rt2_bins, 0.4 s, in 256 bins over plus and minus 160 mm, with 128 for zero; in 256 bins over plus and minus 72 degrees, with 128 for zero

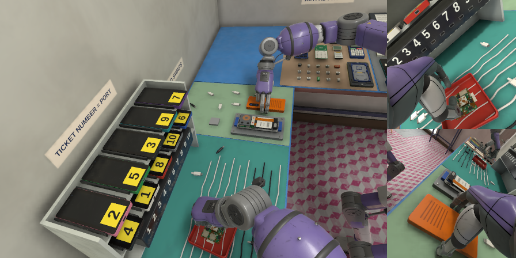R 507 -310 15, 0 0 -100, 7 100 0, 85, tips 15 -3 124, 24 96 125, 6 97 125, -10 41 66. L 619 243 62, 0 0 -100, -98 22 0, 12, tips 18 -28 107, 18 -66 108, 6 -44 74, -10 -40 66. Base. Camera 500 504 719, 28 -64 -71, -96 -25 -15

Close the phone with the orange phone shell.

0 128 128 127 128 128 128 77 128 135 128 128 118 128 128 121 128 128 128 128 128 128 128 128 128 128 223 128 128 128 128 128 128 128 128 128 128 128 128 128 128 128
